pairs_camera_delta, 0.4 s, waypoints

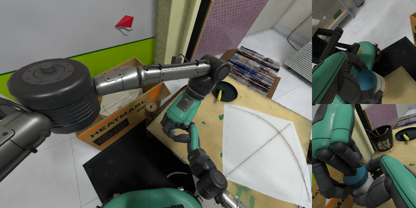R 62 82 483, -72 -23 66, 60 -68 42, 50, tips 14 12 125, 20 77 125, 3 78 125, -12 76 121, -28 72 109. L 58 61 448, -4 52 86, 68 -61 40, 46, tips 14 -15 124, 23 -75 126, 7 -77 125, -10 -42 56, -22 -41 51. Camera 582, 4 -51 -86

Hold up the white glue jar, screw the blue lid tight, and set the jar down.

R: position x=+1 y=-2 z=-1 rotation rx=+0.8 ry=-8.9 rz=-14.9 grip=-15 thumb thumb_x=+3 thumb_y=+38 thumb_z=-10 index index_x=+0 index_y=-22 index_z=-5 middle middle_x=+1 middle_y=-14 middle_z=-4 ring ring_x=+1 ring_y=-6 ring_z=-1 little little_x=+0 little_y=+0 little_z=+0 | L: position x=+0 y=-1 z=+0 rotation rx=+0.2 ry=+0.1 rz=+0.0 grip=-15 thumb thumb_x=+2 thumb_y=-38 thumb_z=-11 index index_x=-2 index_y=+22 index_z=-5 middle middle_x=+0 middle_y=+18 middle_z=-6 ring ring_x=+0 ring_y=+1 ring_z=+1 little little_x=+0 little_y=+0 little_z=+0
